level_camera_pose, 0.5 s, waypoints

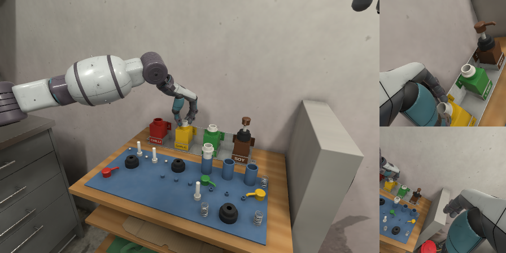R 174 -37 208, 0 100 0, 46 0 89, 119, tips 21 -14 152, 30 130 154, 6 130 155. L -12 343 750, 0 100 6, -78 4 -63, 23, tips 21 -35 153, 30 -77 154, 6 -80 154. Camera 472, 1 44 90, 100 -2 0
R544491302500600500546500589119t500500500i500500500m500500500 L497586438500600506422504437023t500500500i500500500m500500500

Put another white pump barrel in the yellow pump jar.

L497586438500600506422504437038t500507500i500491500m500495500
